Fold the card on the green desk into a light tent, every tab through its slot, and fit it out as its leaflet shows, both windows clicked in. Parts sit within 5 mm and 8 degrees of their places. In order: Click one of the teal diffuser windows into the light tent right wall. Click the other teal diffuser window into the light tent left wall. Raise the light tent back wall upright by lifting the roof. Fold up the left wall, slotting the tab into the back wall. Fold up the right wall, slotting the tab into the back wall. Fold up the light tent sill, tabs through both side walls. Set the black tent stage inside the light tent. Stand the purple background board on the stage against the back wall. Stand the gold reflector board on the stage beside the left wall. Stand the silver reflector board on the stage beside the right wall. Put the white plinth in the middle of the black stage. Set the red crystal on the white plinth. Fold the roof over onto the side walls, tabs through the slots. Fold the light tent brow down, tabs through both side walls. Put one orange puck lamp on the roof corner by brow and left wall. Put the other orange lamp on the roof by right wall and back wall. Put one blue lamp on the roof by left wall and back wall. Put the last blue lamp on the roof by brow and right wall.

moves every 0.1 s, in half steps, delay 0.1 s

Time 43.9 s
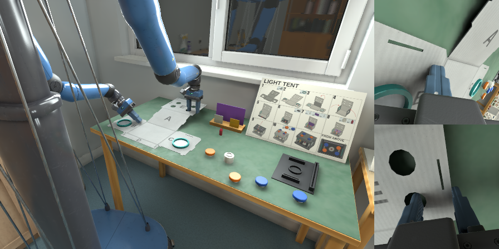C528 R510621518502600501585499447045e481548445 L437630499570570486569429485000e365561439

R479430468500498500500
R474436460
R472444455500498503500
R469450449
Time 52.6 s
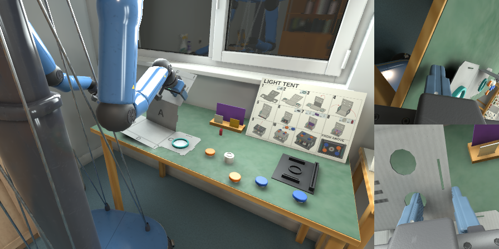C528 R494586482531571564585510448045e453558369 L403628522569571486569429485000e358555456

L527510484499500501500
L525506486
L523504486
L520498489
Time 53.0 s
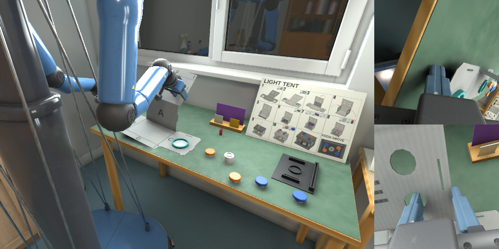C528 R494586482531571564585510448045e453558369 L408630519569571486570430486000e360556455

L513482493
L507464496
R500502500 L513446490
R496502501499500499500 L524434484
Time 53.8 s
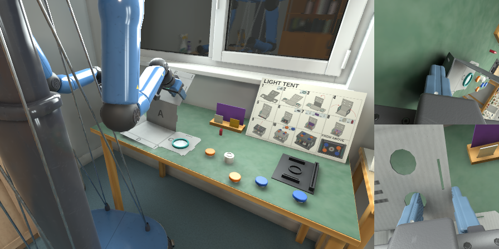C528 R491586484535571561585503447045e457559370 L421609511569571486570430486000e362560442

R489504509497498494500 L562460463
R492504506497498497500 L561466464
L551478469
L537488477
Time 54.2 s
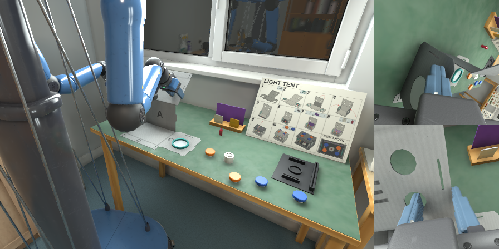C528 R490586485537571560585500448045e459559371 L432602504568572486570430486000e363561438

L520494489
hold
hold
hold
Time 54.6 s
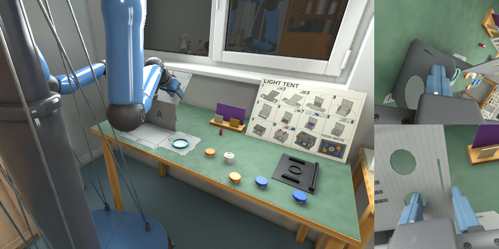C528 R490586485537571560585500448045e459559371 L436601502569571486570430486000e364561437

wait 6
R499502499
R497502497 L501500499
L504498496499502499500
L508498491
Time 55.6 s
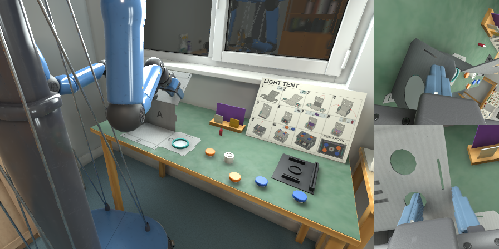C528 R489586484537571560585500448045e459559371 L436601502569571486570430486000e364561437

L511498491
L508498491501500499500
L506498494
hold
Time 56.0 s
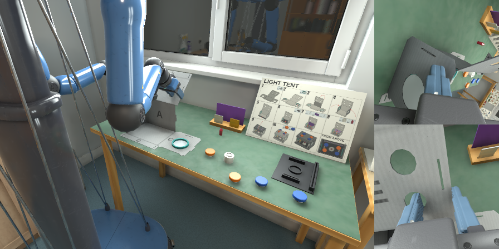C528 R489586484537571560585500448045e459559371 L438601500570570485569429485000e364562436

hold
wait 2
L504500499
L508500494
L510500493
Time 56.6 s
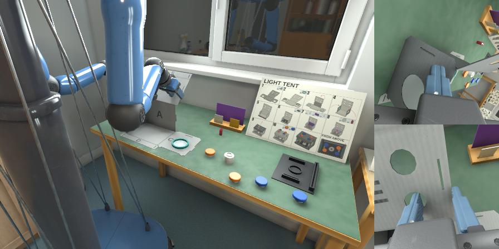C528 R489586484537571560585500448045e459559371 L439601499570570485569429485000e364562436

L510500493
hold
hold
hold
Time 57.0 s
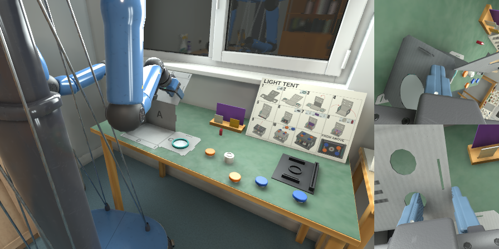C528 R489586484537571560585500448045e459559371 L440601498569570485569429485000e364562435

hold
R500500500500502500514 L497492503
R500498500500502500509 L489486509
R500498500500500500500 L484482510
L483484509
L490490507
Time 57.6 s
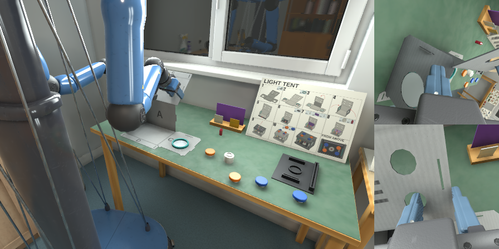C528 R489586484537571560585500448052e459559371 L438598500570570485569429485000e364562436

hold
R500500500
hold
hold
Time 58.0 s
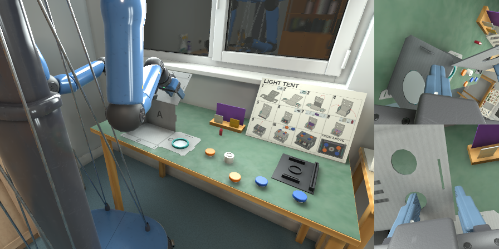C528 R489586484537571560585500448054e459559371 L437597501570570485569429485000e364561436

hold
R494488492 L497482497501506501500
R490474482500500500460 L494460492504510501530
R491454480501504501460 L491438489507514501500
R496442484501506501460 L490426487510518501500
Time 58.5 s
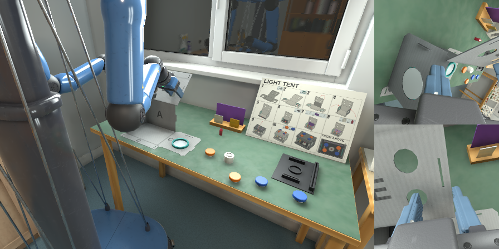C528 R488584483537571560585500448040e460558369 L436593500569571484568429481000e364561437

R500448492500506503500 L491434492510518501500
R503462497500506503500 L494456494506512503500
R503480500 L497478497501506501500
R500494500
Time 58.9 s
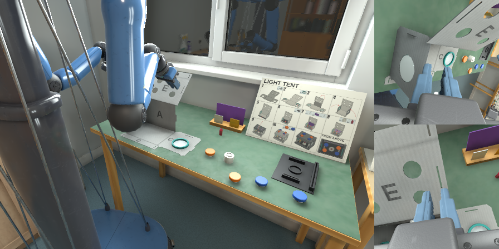C528 R488573480538571559583502444010e460559371 L434580498565573481567432469025e365561439

hold
hold
hold
hold
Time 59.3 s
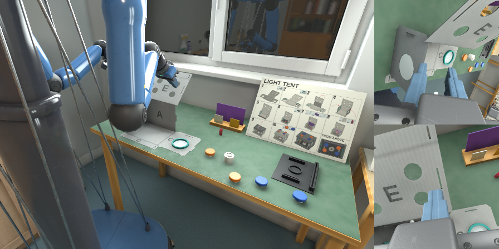C528 R488572480539571559583502444000e460559371 L434579498565573480566432469030e365561440

hold
B496504496
B490511490
B483520484
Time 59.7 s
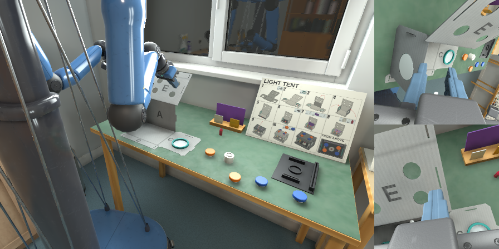C528 R488573479539571558582502443000e460559371 L434579497565573479566432468030e365561439

B477527478
B473532473
B471534470
B470536469
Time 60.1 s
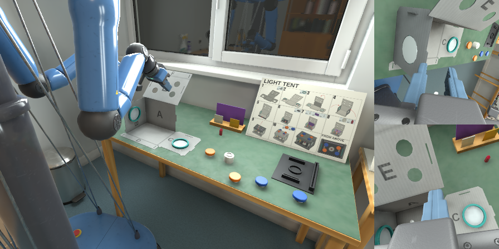C528 R478572462544571555577502436000e441559357 L426579485563573474563432463030e352561434

B470535470
B473532472
B476527476
B481521482
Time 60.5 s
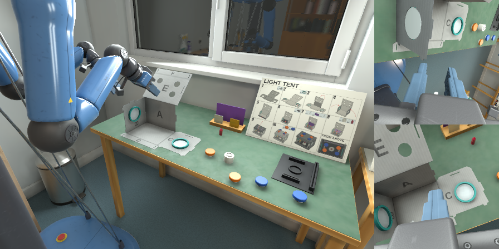C528 R469572448548571551572502430000e425559347 L418579475561573469560432458030e342561430

B488514488
B495506494
hold
hold
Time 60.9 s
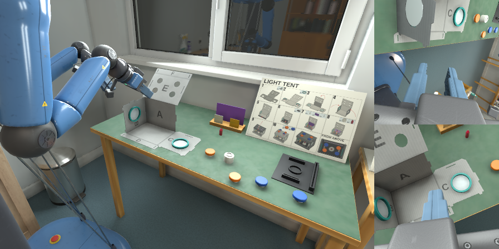C528 R464572443550571550570502428000e416559342 L415579471560573467559432456030e336561428

hold
hold
hold
hold
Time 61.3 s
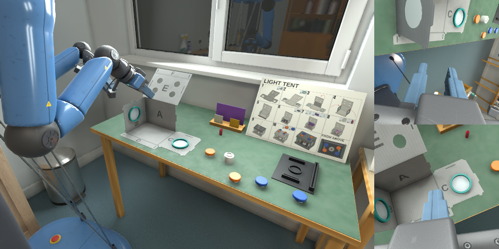C528 R465572443550571550570502428000e416559342 L415579471560573467559432456030e337561428

hold
hold
hold
R508512503497500508500 L508504503506498506500
